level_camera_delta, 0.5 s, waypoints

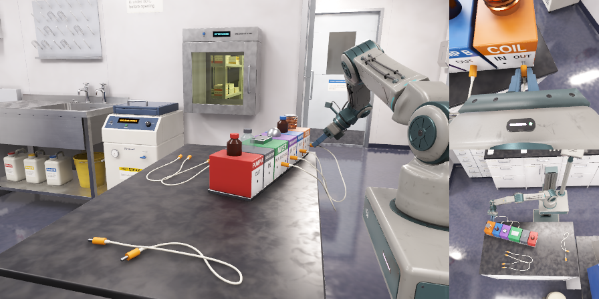R 382 294 1300, -60 72 34, 49 0 87, 12. Base. Camera 1203, 0 24 97, 100 -1 0

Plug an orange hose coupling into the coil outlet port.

R483498509502500502489 B500500499
